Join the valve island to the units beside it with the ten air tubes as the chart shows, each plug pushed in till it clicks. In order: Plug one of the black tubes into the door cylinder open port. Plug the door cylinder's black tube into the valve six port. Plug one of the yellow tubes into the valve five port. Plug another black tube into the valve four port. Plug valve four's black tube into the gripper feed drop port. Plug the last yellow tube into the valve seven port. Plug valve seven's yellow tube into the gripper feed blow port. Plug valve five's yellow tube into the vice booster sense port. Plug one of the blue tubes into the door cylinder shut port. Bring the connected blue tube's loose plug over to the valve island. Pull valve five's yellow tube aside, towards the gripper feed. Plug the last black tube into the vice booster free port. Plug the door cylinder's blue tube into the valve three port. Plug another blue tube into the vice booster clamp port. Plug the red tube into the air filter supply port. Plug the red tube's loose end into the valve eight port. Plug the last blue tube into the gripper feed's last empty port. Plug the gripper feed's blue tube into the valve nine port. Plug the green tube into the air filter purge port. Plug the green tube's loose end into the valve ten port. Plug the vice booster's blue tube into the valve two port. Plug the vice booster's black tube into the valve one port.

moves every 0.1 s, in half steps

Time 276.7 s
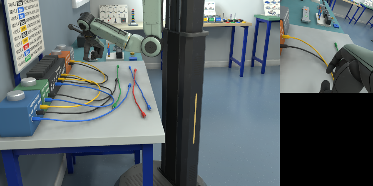C520 R430601649475597503546509588010t522536629i523578630m508552589r487548580e514571600

hold
hold
hold
hold
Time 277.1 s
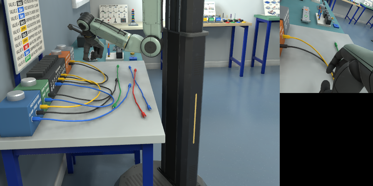C520 R430601649475597503546509588010t522536629i523578630m508552589r487548580e514571600

R516502508500510500500
R538504518500520500500
R554502526500528500500
R564502529503534499500
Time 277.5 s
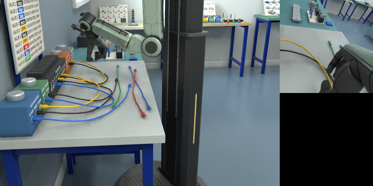C520 R437602652475597506557510581010t522536629i523578630m508552589r487548580e516571599

R567504530503534499500
R567504532503534499500
R568504533504536502500
R570504534505534503500
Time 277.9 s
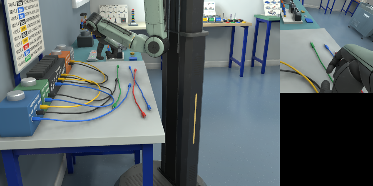C520 R452602660477596514576509564010t522536629i523578630m508552589r487548580e520570596

R572504535505534503500
R572504535504534502500
R570504534504534500500
R568504533504536500500
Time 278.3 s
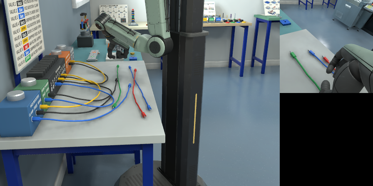C520 R468603668479595522590510543010t522536629i523578630m508552589r487548580e522570592

R568504533504536500500
R568506535504534500500
R562514532502534496500
R553522528500534496500
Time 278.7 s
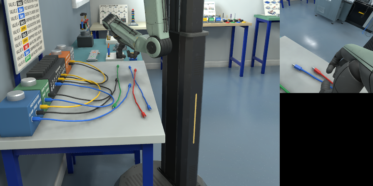C520 R481605674484595528597510521010t522536629i523578630m508552589r487548580e520570590

R541530522497532496500
R530534517495528496500
R521538512495518496500
R514540507495508496500
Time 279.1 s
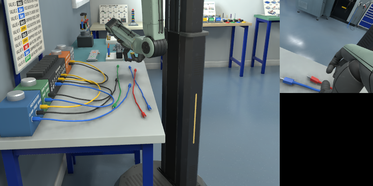C520 R490611679492596527600508499010t522536629i523578630m508552589r487548580e515570592

R507526503
R502508501500502500500
hold
hold
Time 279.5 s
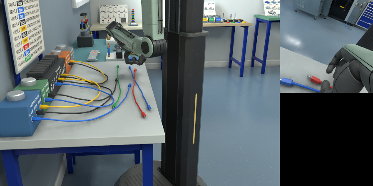C520 R491616679494596526600507496010t522536629i523578630m508552589r487548580e515570593

R503514512500488500500
R504530524500478500500
R503536526500476500500
R503534521502480501500
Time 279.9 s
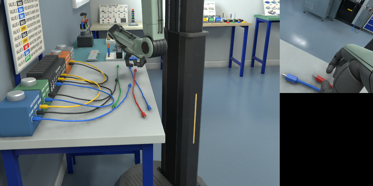C520 R492621683491596525599507509010t522536629i523578630m508552589r487548580e515570591

R501532512503488499500
R500528504
R499516502
hold
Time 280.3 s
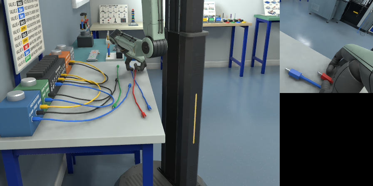C520 R492627685490596525599506514010t522536629i523578630m508552589r487548580e516570591

R500500500
Rt500502500i500498500
Rt501505500i501495500
hold
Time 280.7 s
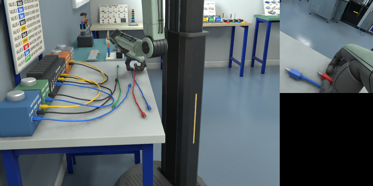C520 R492627685490596525599506514006t522539629i524575631m508552589r487548580e516570591

Rt500503500i500495500
Ri500495500
Ri501495500
Rt500502500i501495500
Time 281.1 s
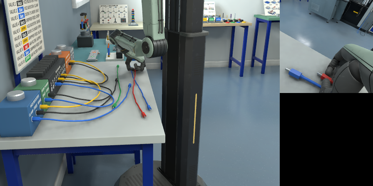C520 R492627685490596525599506514002t522540629i525569631m508552589r487548580e516570591

Rt500500499i500498499
Rt500504498i500496498m500500498r500501498
Rm500499496r500500496
R500498500
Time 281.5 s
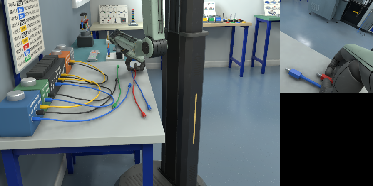C520 R492627685490596525599506514000t522540628i524568630m508552587r487549577e516570591

R500484500t501505498i501496498m500500496r500500496
R500468500i501495498m500500496r500500497
R500456500i501496498m500500496r500500497
R500452500t500503499i500497499m500500496r500501497
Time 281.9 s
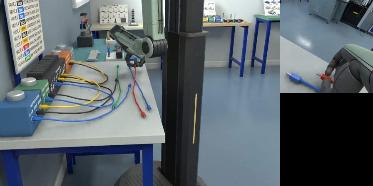C520 R492619685490596525599507514000t522541628i525568631m508552582r487548573e516570591

R500468500m500501497
Rt501504499r500501498
Rt501503499m500501499r500501498
Rr500501499
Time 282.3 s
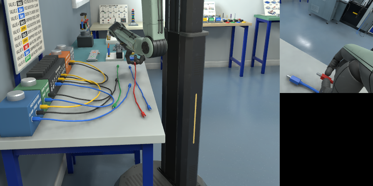C520 R492617685490596525599506514001t522541629i524568631m508553580r487550570e515570591

R499496502500498500500t501504498m500500501r500500501
R488476506500492500500t500507497i501494497r500500501
R475456510500484500500t501510496i502491495m500500499r500500499
R458454518498472499500m500501497r500501498
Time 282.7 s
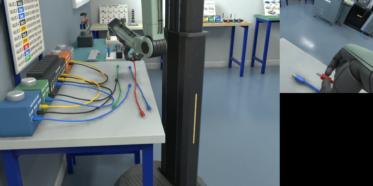C520 R489612686489596525598506520000t522541629i524568631m508553580r487550571e515570592

R444462524497464501500i502490495r500501497
R437472529497462501500m500501497
R433480532500462500500
R432488531500462500500t501510495
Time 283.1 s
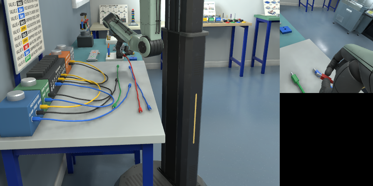C520 R474605693482597519587506550001t522541629i525568631m508554576r487551568e511571597

R430492530500462500500t501512494i502488493
R430496530500462500500t502514493i503487492
R432500531499462502500t502516492i503485491
R429500532499462502500
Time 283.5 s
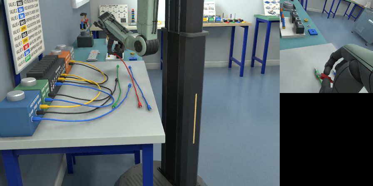C520 R458604699478597512569507572000t522542629i528567631m508554576r487551568e507571603

R429500532500462500500t502516491i499485490m500500501
R431500533502462501500t503517491i501484490
R432500531501462503500r500500501
R432500531499462502500t503518490i501483489
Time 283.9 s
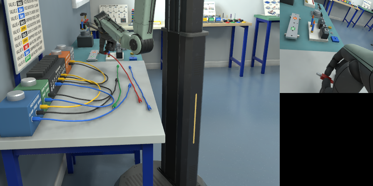C520 R444604705477597506548506587000t522542629i525568631m508554577r487551568e501570610

R429500532500462500500
R429504532500462500500t504519489i504482488
R430508530499462502500
R430512530501462503500t504520488i504481487r500500499
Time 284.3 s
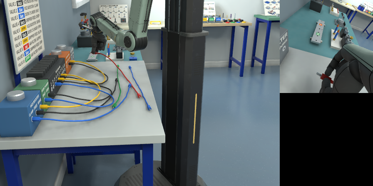C520 R428605712477597498521507597000t522542629i524568631m508554577r487551569e494568619

R431516529502462501500
R438522523500466500500
R445528518499470502500
R456536512501480503500
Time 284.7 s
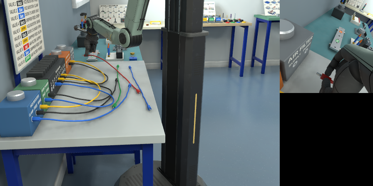C520 R413611717478597492493507600000t522542629i524568631m508554577r487551568e488565626

R468538507501492503500
R482524500
R494508499502500501500
Rt503519489i504482488m500500499r500501499
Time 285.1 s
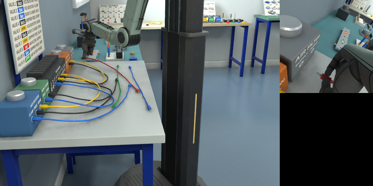C520 R410615718478597492491506599000t522542629i524568631m508554577r487551568e485564628

Rt502515492i503486491m500500498
Rt502511495i502490494m500500497r500501498
Rt502510495m500500499r500500499
R502500501
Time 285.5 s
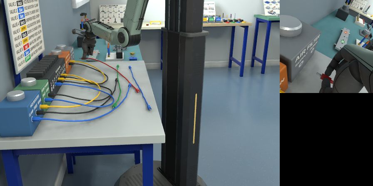C520 R410615718478597492491506599000t522541629i524568631m508554574r487552566e486564628

Rr500500501
hold
hold
hold
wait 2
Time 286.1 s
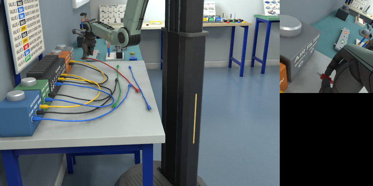C520 R410615718478597492491506599000t522541629i524568631m508554575r487552567e486564628

R480500499
R461500499499498497500
R453498500
R461500499501498498500
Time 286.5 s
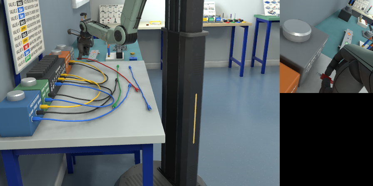C520 R403615718479597491490507599000t522542629i524568631m508554575r487552567e481563630

R478498500t501511495m500500501
Rt501510495
hold
hold
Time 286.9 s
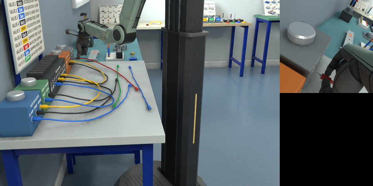C520 R401615718480598492490506599000t522541629i524568631m508554576r487552567e479562631

hold
R494502499
R487502498
R485500499
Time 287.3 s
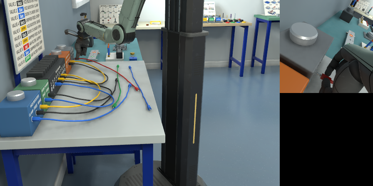C520 R399615718479598492490506599000t522541629i524568631m508554576r487552567e479561631

R487498500
R487500498
R487500498
Rt502511495
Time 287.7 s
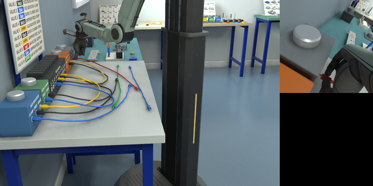C520 R397615718480598492490506599001t522541629i524568631m508554576r487552567e477561632

R494500499t502513494i503488493
Rt502515492i503486491
Rt503517491i503484490
Rt503518490i502482488
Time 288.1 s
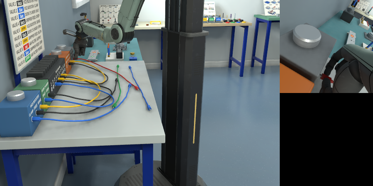C520 R396615718480598492490506599000t521542629i526568631m508554576r487552567e477560632

Rt503520489i502480487
Rt504520489
Ri504481487
hold
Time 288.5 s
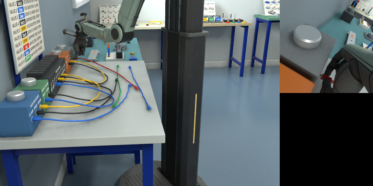C520 R396615718480598492490506599000t521542629i525568631m508554576r487552567e477560632

R495500497
R490500497
R487500498t503513494i502487493
Rt500502499i500498499
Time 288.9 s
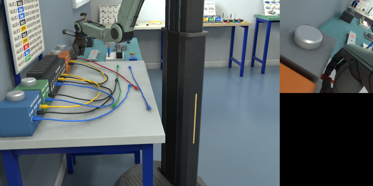C520 R396615718480598492490506599000t521542629i525568632m508554576r487552567e476560633

R492500498t500499500i500501500
hold
Rt501499500i500501500
Rt501499500i500502500
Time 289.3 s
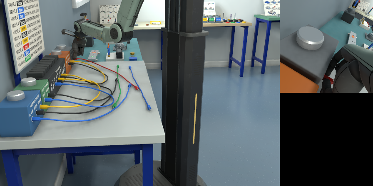C520 R395615718479598492490506599002t521540629i525569632m508554576r487552567e476560633

Rt500495500i499505500
Rt501493501i499509499m500499506r500498505
Rt501494500i499506499m500499507r500498506
Rt501499500m500500507r500499506
